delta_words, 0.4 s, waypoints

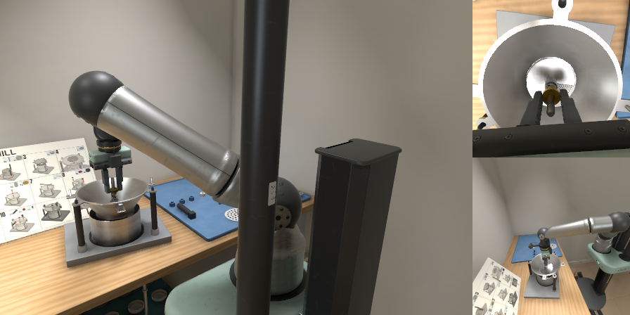R -369 385 915, 0 100 0, 76 0 65, 27. Base. Camera 567, 1 29 96, 100 -2 0

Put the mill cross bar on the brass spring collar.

R up 12 open 12 B500500500
